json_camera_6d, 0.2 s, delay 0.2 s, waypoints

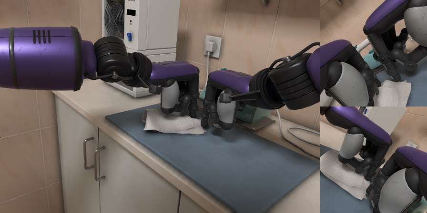R 141 47 801, -25 69 68, -16 -72 67, 0, tips 37 77 141, 30 83 218, 11 76 130, -17 70 116, -39 68 105. L 99 21 858, 33 74 59, -67 62 -41, 0, tips 37 -77 141, 30 -84 218, 10 -76 130, -18 -70 115, -39 -68 104. Camera 1204, 7 -93 -37
{"right": {"position": [0.141, 0.047, 0.801], "rotation": [-0.956, -0.058, -0.286, -0.158, -0.724, 0.672], "gripper": 0.000, "thumb": [0.037, 0.077, 0.141], "index": [0.030, 0.083, 0.218], "middle": [0.011, 0.076, 0.130], "ring": [-0.017, 0.070, 0.116], "little": [-0.039, 0.068, 0.105]}, "left": {"position": [0.099, 0.021, 0.858], "rotation": [0.669, 0.257, -0.697, -0.667, 0.622, -0.410], "gripper": 0.000, "thumb": [0.037, -0.077, 0.141], "index": [0.030, -0.084, 0.218], "middle": [0.010, -0.076, 0.130], "ring": [-0.018, -0.070, 0.115], "little": [-0.039, -0.068, 0.104]}}

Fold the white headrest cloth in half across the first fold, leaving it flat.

{"right": {"position": [0.141, 0.052, 0.804], "rotation": [-0.955, -0.054, -0.291, -0.163, -0.724, 0.670], "gripper": 0.000, "thumb": [0.037, 0.077, 0.140], "index": [0.030, 0.083, 0.218], "middle": [0.010, 0.076, 0.130], "ring": [-0.018, 0.071, 0.116], "little": [-0.039, 0.068, 0.105]}, "left": {"position": [0.099, 0.021, 0.858], "rotation": [0.664, 0.259, -0.701, -0.671, 0.621, -0.406], "gripper": 0.000, "thumb": [0.037, -0.078, 0.141], "index": [0.030, -0.083, 0.218], "middle": [0.010, -0.076, 0.130], "ring": [-0.018, -0.070, 0.115], "little": [-0.039, -0.068, 0.104]}}
